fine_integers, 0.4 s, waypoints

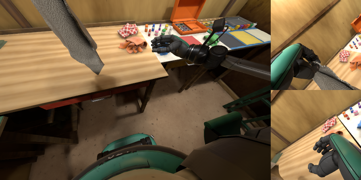R 474 -223 1010, 31 92 -25, 95 -32 1, 40, tips 15 19 124, 21 74 125, 4 75 125, -12 75 121, -28 77 109. L 502 84 1288, 47 -22 -85, -77 37 -52, 0, tips 16 -48 120, 22 -60 125, 4 -58 124, -12 -54 121, -27 -56 109. Base. Head -17 49. Camera 146 -23 1239, 49 -20 -85, -29 -96 5
47450,-22332,101043,-16547,-12035,-12864,3991,1502,1937,12382,2118,7404,12499,407,7452,12505,-1244,7461,12143,-2786,7686,10933,50206,8390,128841,-14749,23483,-6522,0,1586,-4820,12039,2233,-5972,12530,407,-5757,12403,-1233,-5373,12133,-2744,-5558,10903,0,0,0,-3002,8485

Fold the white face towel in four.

47420,-22337,101087,-16543,-12032,-12867,3985,1511,1929,12383,2115,7409,12497,410,7457,12501,-1241,7466,12140,-2785,7703,10932,50177,8342,128872,-14728,23493,-6530,0,1951,-6917,10830,2009,-4083,11726,440,-5084,12081,-1234,-5364,12132,-2745,-5553,10904,4478,7374,-12,-3006,8485
